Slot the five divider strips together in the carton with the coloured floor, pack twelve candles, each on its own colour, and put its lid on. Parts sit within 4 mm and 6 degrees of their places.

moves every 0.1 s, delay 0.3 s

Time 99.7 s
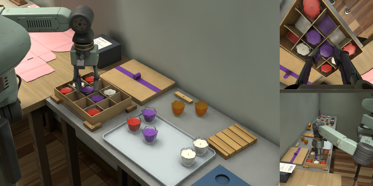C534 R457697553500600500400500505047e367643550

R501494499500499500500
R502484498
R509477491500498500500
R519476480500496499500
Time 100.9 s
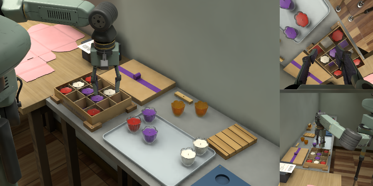C534 R479686531499600501400499493054e393629555

R531512468500495500500e543497499
R523518476500496500500
R514519486500497499500
R506515494
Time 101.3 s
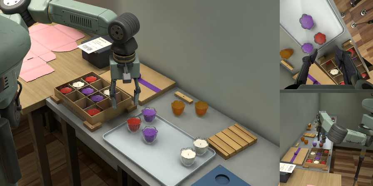C534 R494689516499600500401499486054e413629557

R501509499
hold
hold
R500500500
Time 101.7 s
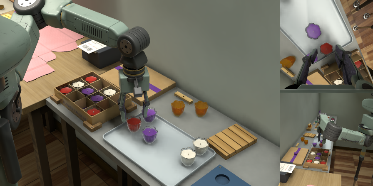C534 R497695512500600500401500483054e419631557

hold
R500502500
R500506500
R500508500
R500508500
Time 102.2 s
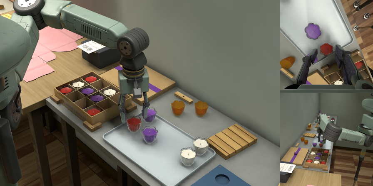C534 R497695512500600500401500483054e419631557

R500505500
hold
hold
hold
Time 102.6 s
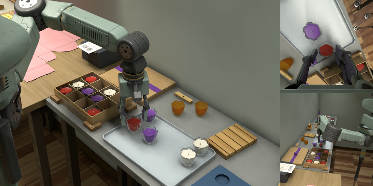C534 R497698512500600500401500483054e419633558

R500500500500500500489
hold
hold
hold
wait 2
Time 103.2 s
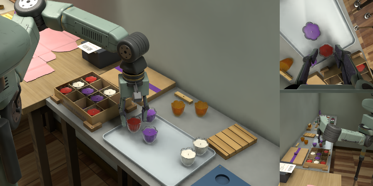C534 R497698512500600500401500483045e419633558

R500494500
R500485500
R499472502500501500500
R498459506500503500500
R493459517500505500500e486498501
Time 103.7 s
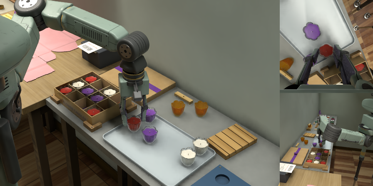C534 R497694512500600500401500483045e419632557

R486472534500507500500
R481487546500508501500
R479496552500509501500
R480507548500509500500
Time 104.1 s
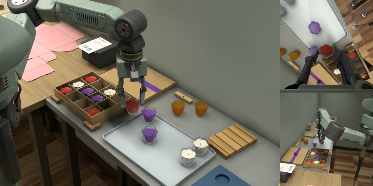C534 R493680522501600500400501491045e413630557

R482521544500508500500
R488531529501506501500
R495534514501504501500
R499528502
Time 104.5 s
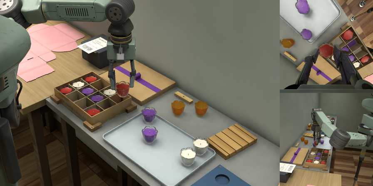C534 R485685541500600499400500503045e399638559

R500519499
R500511499
hold
R500501500
